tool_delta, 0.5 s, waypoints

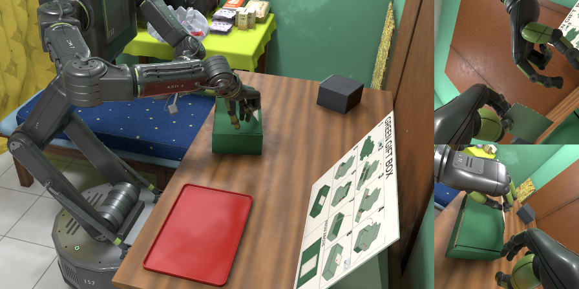R 76 674 1090, 15 99 -1, 50 -6 86, 26, tips 15 26 124, 24 67 125, 6 68 126, -10 40 66, -22 39 60. L 68 655 1222, 84 51 20, -54 83 15, 0, tips 15 -43 123, 23 -56 124, 6 -54 124, -10 -43 56, -22 -42 51. Base. Camera 1615, 1 57 82, 100 -2 0

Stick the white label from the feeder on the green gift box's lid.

R516585525502511470504t500498500i500502500m500502500r500500499l500500500 L505529504496501500500t500495498i500502499m500504498r500500500l501500500 B500500500
